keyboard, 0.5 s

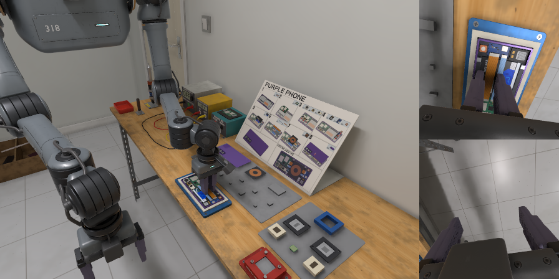R -198 504 318, 0 100 0, -85 0 -53, 94. L -8 573 634, 0 100 0, -84 0 -54, 19. Base. Camera 603, 0 52 86, 100 1 0

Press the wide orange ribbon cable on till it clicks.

L> r3 x19
